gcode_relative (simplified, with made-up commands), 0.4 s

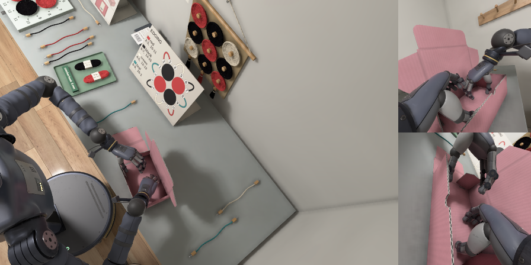R 465 -175 817, 15 -11 -98, 64 77 2, 54, tips 13 12 124, 19 79 124, 4 84 125, -13 85 122, -28 87 109. L 440 -74 880, 4 -69 -72, -70 49 -52, 68, tips 14 -6 125, 21 -89 125, 4 -89 125, -13 -90 121, -28 -91 108. Camera 382 -348 2169, 31 21 -93, 85 -49 17

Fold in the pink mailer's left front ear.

T1 G91 G1 X0.0 Y0.0 Z0.0 A0.0 B0.0 C0.0 S58.0
T2 G91 G1 X34.7 Y63.5 Z21.0 A3.7 B-6.6 C-3.5 S70.4
T2 M100 (thumb) 0.0 1.3 0.0
